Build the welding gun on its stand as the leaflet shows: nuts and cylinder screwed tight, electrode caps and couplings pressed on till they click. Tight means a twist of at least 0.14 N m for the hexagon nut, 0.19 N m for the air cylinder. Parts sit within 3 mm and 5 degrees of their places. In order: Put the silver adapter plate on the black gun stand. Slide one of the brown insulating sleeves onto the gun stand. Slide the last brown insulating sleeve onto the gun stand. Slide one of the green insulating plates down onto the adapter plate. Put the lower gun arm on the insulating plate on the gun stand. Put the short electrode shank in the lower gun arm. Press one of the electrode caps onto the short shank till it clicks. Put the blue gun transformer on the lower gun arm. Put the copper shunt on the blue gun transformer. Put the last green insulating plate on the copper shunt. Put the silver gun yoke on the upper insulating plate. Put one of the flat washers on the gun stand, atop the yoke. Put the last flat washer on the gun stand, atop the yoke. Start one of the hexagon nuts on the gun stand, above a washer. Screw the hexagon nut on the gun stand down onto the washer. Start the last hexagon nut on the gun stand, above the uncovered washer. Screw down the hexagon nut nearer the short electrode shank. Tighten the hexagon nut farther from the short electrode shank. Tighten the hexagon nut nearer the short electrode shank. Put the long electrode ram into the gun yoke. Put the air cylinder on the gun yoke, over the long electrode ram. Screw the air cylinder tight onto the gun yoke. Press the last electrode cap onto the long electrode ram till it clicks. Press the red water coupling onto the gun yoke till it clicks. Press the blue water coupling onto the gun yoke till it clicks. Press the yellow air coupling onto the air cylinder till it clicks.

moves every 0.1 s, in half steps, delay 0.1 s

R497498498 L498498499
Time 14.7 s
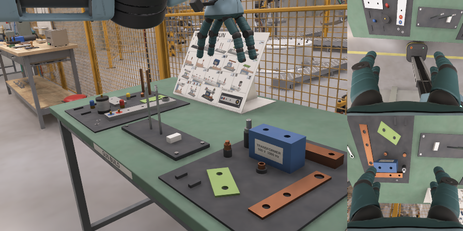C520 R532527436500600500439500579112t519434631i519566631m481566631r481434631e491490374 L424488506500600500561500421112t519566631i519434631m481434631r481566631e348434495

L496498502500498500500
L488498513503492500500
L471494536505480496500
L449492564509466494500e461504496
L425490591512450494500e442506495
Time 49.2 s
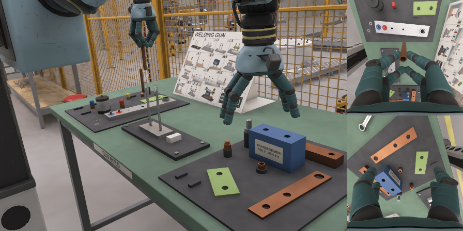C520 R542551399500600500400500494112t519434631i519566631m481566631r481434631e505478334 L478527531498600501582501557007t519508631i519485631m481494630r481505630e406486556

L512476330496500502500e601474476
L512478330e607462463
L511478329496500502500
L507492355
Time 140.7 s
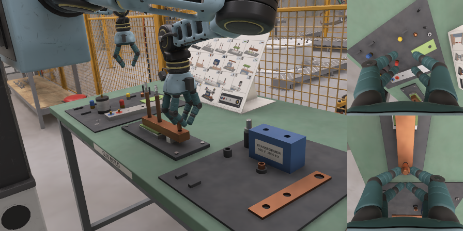C520 R504571451500600500582500558014t518486631i519516631m481509629r481491629e533498382 L451552583500600500600500509028t519522631i519478631m481478631r481522631e381485554

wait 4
R500504497
R501508498499500502500
R501512498
R498510499
R498508499
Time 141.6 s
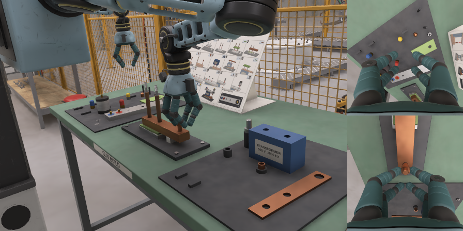C520 R504572451500600500582500558014t518486631i519516631m481509629r481491629e533499382 L451552583500600500600500509028t519522631i519478631m481478631r481522631e381485554

hold
hold
hold
R500508497
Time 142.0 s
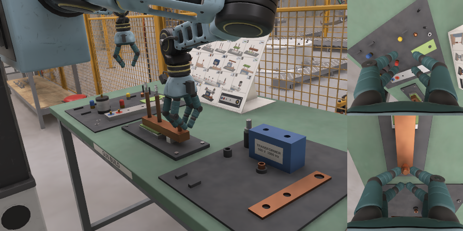C520 R504574451500600500582501558014t518486631i519516631m481509629r481491629e533499383 L451552583500600500600500509028t519522631i519478631m481478631r481522631e381485554

R500516497
R500518497
R500516497
hold
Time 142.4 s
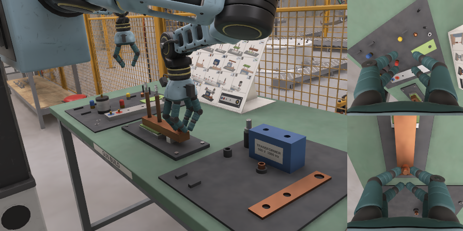C520 R504576451500600499582501558014t518486631i519516631m481509629r481491629e533500383 L451552583500600500600500509028t519522631i519478631m481478631r481522631e381485554

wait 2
Rt500503499i500495498
Rt500501500i500498500
Rt500499500i500501500m500501500r500499500
Rt500497500i500503500m500504500r500496500
Rt500495500i500505500m500506501r500494501
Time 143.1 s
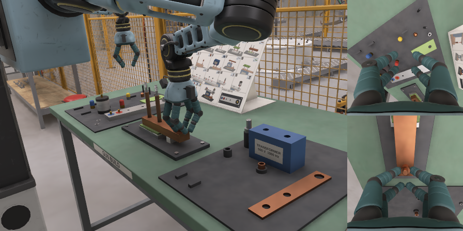C520 R504577451500600500582501558015t518485631i519516631m481509629r481491629e533501383 L451552583500600500600500509028t519522631i519478631m481478631r481522631e381485554

Rt500491500i500508500m500510502r500490502
Rt500494500i500505500m500510502r500490502
hold
Rm500505501r500495501
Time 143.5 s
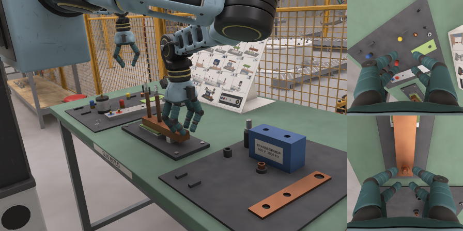C520 R504577451500600500582501558029t518478631i519523631m481517630r481482630e533501383 L451552583500600500600500509028t519522631i519478631m481478631r481522631e381485554

hold
Rm500502500
R500492497r500499500
R500482497m500501500
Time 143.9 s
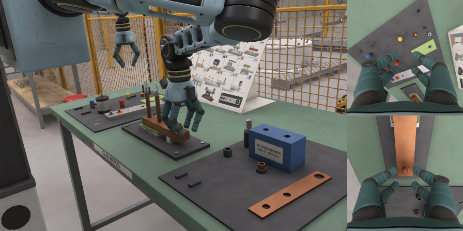C520 R504577451500600500582501558030t518477631i519523631m481522631r481478631e533501383 L451552583500600500600500509028t519522631i519478631m481478631r481522631e381485554

R500464497
R500454497
R500462497
R500478497
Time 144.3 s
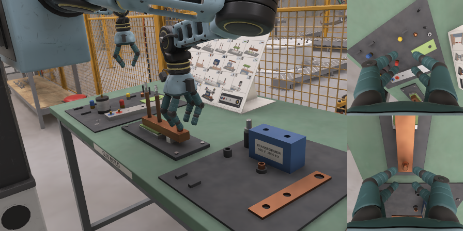C520 R504571451500600500582500558030t518477631i519523631m481523631r481477631e533499382 L451552583500600500600500509028t519522631i519478631m481478631r481522631e381485554

R500492497
hold
hold
R506478495500510500500 L513518506
R516460487500526500500t500494500i500506500m500506500r500494500 L527540517
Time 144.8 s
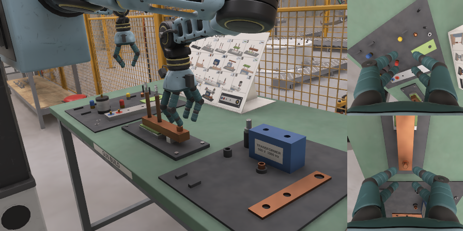C520 R504569451500600500582501558030t518477631i519523631m481523631r481477631e533498382 L451552583500600500600500509028t519522631i519478631m481478631r481522631e381485554

R537458475500558500500t500482500i500518500m500518500r500482500 L542568527
R558468463500588500500t500480500i500520500m500521500r500479500 L547588531e576522510
R572478453500610500500 L540604526
R579480448500618500500m500509500 L531608519
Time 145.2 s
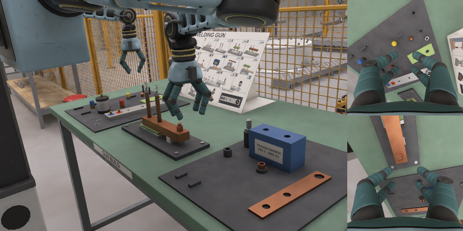C520 R509563448499600500595501533056t518463631i519536632m481535631r481465631e533495376 L457561587500600499600500509028t519522631i519478631m481478631r481522631e390488556

R579482448500620500500 L516598509
R579482448498620499500r500499500 L505580503
R577482449498620499500e480482449 L500550500
R577482449498620499500e481480455 L498524499
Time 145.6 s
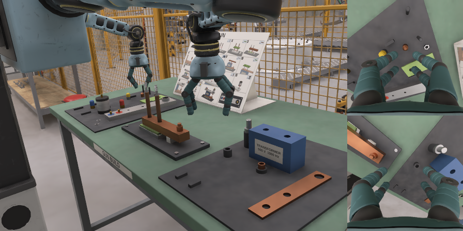C520 R523560439499600500593501464071t518456631i519543631m481544631r481456631e529493364 L461578590499600499600501509028t519522631i519478631m481478631r481522631e400494555

R577482449498620499500
R579482448498622499500
R579482448498622499500
R579482448498620499500
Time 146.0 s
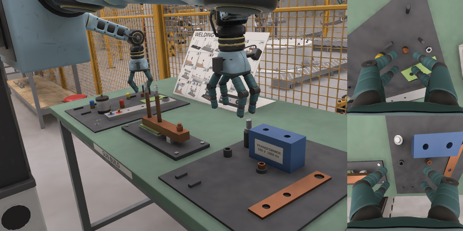C520 R536557431499600500547501412071t518456631i519544631m481544631r481456631e525490356 L461581590500600500600500509028t519522631i519478631m481478631r481522631e400495555

R577482449498620499500
R577480449500620497500
R577480449500620497500
R576482451498618499500
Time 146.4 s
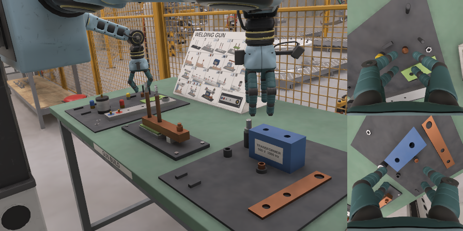C520 R550554423499600500477500403071t518456631i519544631m481544631r481456631e523489352 L461581590500600500600500509028t519522631i519478631m481478631r481522631e400495555

R566484459500602500500
R549488469500578500500
R528492481500548497500
R512496489
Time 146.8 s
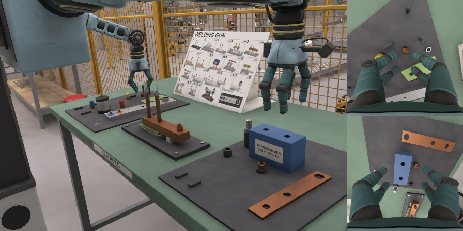C520 R562552415499600501425500434071t518456631i519544631m481544631r481456631e522488350 L461581590500600500600500509028t519522631i519478631m481478631r481522631e400495555

hold
hold
hold
hold
hold
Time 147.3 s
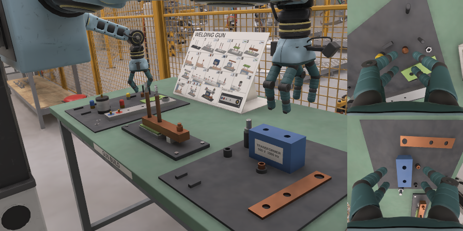C520 R564551414500600500419500441071t518456631i519544631m481544631r481456631e522488350 L461581590500600500600500509028t519522631i519478631m481478631r481522631e400495555

R497498500
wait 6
R497500500
hold
L498500499
R498498499 L500512497
L499528494
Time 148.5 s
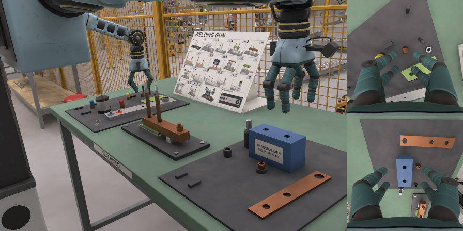C520 R563551415500600500419500441071t518456631i519544631m481544631r481456631e522488350 L461581590500600500600500509028t519522631i519478631m481478631r481522631e400495555

L499536494
L498534496
L498526499
L497518498
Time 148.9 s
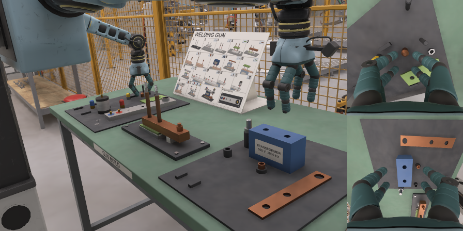C520 R564551415500600500419500441071t518456631i519544631m481544631r481456631e522488350 L462587590500600500600500509028t519522631i519478631m481478631r481522631e402497555

hold
hold
L498500499
Lt500495500i500505500m500505500r500496500
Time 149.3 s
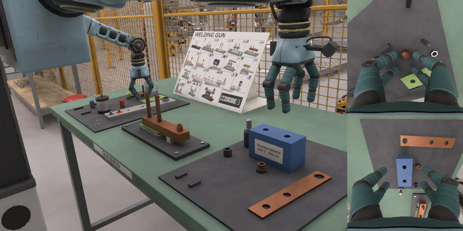C520 R564551414500600500419500441071t518456631i519544631m481544631r481456631e522488350 L461589589500600500600500509028t519522631i519478631m481478631r481522631e403498554

hold
Lt500495500i500505500r500496500
Lt500495500i500505500m500505500r500496500
Lt500495500i500505500m500505500r500496500
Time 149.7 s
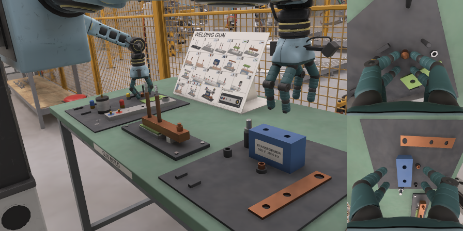C520 R564551414500600500419500441071t518456631i519544631m481544631r481456631e522488350 L461589590500600500600500509018t519517631i519483631m481483631r481518631e403498554

Lt500495500i500505500m500505500r500496500
Lt500499500i500501500m500505500r500496500
Lr500496500
Li500500499r500496500
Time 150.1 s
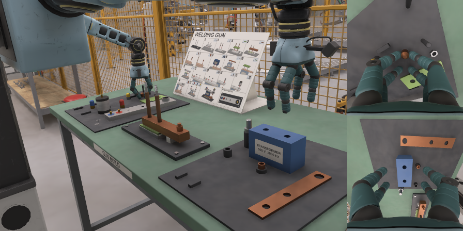C520 R564551414500600500419500441071t518456631i519544631m481544631r481456631e522488350 L461589590500600500600500509013t518514632i519485632m481488631r481514631e403498554

Lt500495498i500507498m500504498r500497499
Lt500491497i500512496m500508496r500493497
L498496499t500489496i500516494m500511495r500490495
L498488499
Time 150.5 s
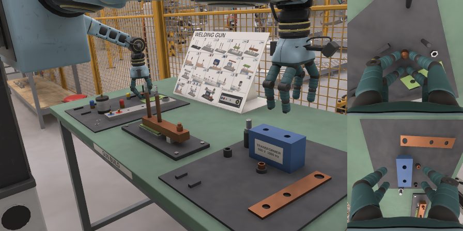C520 R564551415500600500419500441071t518456631i519544631m481544631r481456631e522488350 L461589590500600500600500509011t518513631i519486631m481493629r481509629e403498554

L499468494
L503436485t500494498i500511496m500502499r500498499
L512418459500496500500t500496499i500507498m500499501r500501501
L522420420499492502500t500495498i500509497r500499500
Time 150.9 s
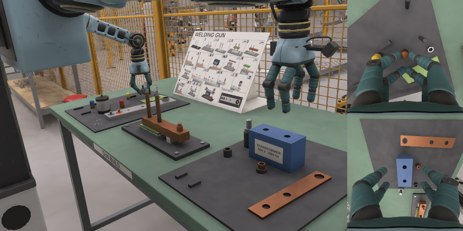C520 R564551415500600500419500441071t518456631i519544631m481544631r481456631e522488350 L462583588500600501600500509011t518513631i519486631m481495628r481508629e401496555

L534434382499488502500t500494498i500511496m500502499r500498499
L542446358499484502500t500493497i500512495m500504498r500496498e496478502
L545452346497484500500t500492497i500514494m500505497r500495497e513482502
L545456343497482500500i500515494m500506497r500494497e526486501
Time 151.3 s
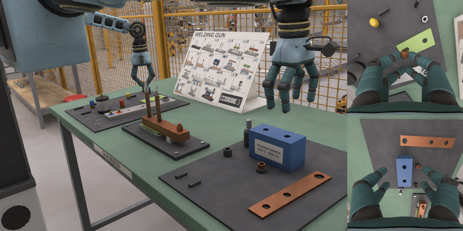C520 R563551414500600500419500441071t518456631i519544631m481544631r481456631e522488350 L468571569500600501599500516011t518512631i519486631m481494629r481508629e397491556

L546458341497484500500t500491497m500506497e539490500
L546458341497482500500e556494498
L546458341499484502500e569494495
L546456341500482500500e583494490
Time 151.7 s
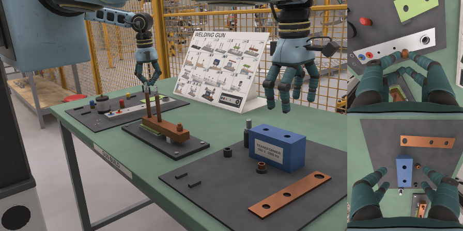C520 R564551414500600500419500441071t518456631i519544631m481544631r481456631e522488350 L476564543500600501597500526010t518512631i519486631m481495628r481507628e402489556

L544458340498484499500e592492484
Re503494502 L544458340497482500500
L546458341497482500500
L545458343497482500500
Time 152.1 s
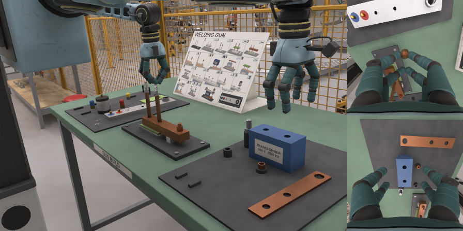C520 R564551414500600500419500441071t518456631i519544631m481544631r481456631e522488350 L484557517500600501593500536010t518512631i519486631m481495628r481507628e416488554

L545456343498484499500
L545456343498484499500
L545456343498484499500
L545458343498484499500
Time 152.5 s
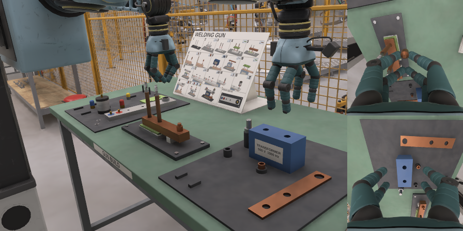C520 R564551414500600500419500441071t518456631i519544631m481544631r481456631e522487350 L493550490500600501589500545010t518512631i519486631m481495628r481507628e436486545

L544460345498484499500
L543464349498484499500
L538482363498484499500
L530516389498488499500
